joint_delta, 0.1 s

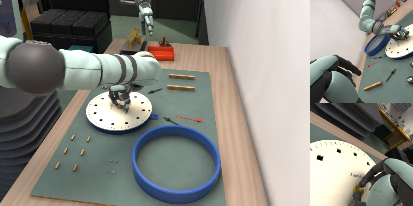R joints 92 28 -94 71 -70 83 56, 445 5 32, -1 0 -100, -83 56 1, 6, tips 16 25 90, 15 51 92, 5 38 53. L joints 64 97 -66 103 163 -46 -59, 491 310 172, 15 -27 -95, -45 84 -31, 48, tips 13 2 104, 13 -80 105, 5 -36 62. Torso joints 216. Base. Camera 621 -597 520, -8 79 -60, 99 12 3

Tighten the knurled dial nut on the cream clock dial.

R464587528629506278826494t500505498i501493496m500500500 L501499500498500499501499t500500500i501500500m500500500 B500500500
